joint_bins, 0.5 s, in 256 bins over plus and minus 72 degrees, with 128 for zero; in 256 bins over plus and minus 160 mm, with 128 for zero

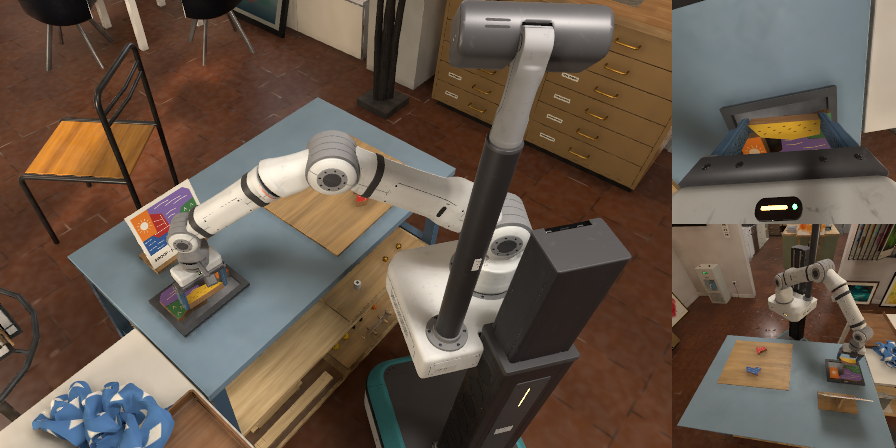R joints -77 58 69 0 52 49, 209 660 76, 0 0 -100, -48 88 0, 97. Torso joints 545. Base. Camera -584 514 1138, 65 -15 -74, -23 -97 0

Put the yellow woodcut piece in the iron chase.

125 133 121 128 130 122 203 128 128 128 128
